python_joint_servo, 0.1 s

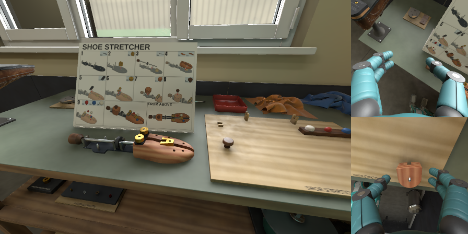R joints 72 106 -85 115 -85 59 -63, 344 -468 75, -1 1 -100, -4 -100 -1, 82, tips 0 -50 145, 12 48 147, -12 49 147. L joints 60 87 -31 126 -117 84 -21, 507 349 259, 60 16 -79, 26 -97 0, 69, tips 0 44 145, 12 -43 147, -12 -43 147. Torso joints 460. Base. Head -7 28. Camera 197 -11 254, 88 -11 -46, -12 -99 0
right.servo_j([1.261, 1.858, -1.475, 2.002, -1.477, 1.034, -1.106])
right.gripper.move(0.082)
right.move_thumb(0.000, -0.050, 0.145)
right.move_index(0.012, 0.048, 0.147)
right.move_middle(-0.012, 0.049, 0.147)
left.servo_j([1.042, 1.517, -0.544, 2.194, -2.049, 1.470, -0.364])
left.gripper.move(0.069)
left.move_thumb(0.000, 0.044, 0.145)
left.move_index(0.012, -0.043, 0.147)
left.move_middle(-0.012, -0.043, 0.147)
torso.move(0.460)
base.move(0.000, 0.000, 0.000)
head.move(-0.121, 0.480)

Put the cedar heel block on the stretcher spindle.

right.servo_j([1.236, 1.834, -1.486, 1.991, -1.501, 1.002, -1.093])
right.move_thumb(0.000, -0.050, 0.146)
right.move_index(0.012, 0.049, 0.147)
left.gripper.move(0.070)
head.move(-0.120, 0.480)
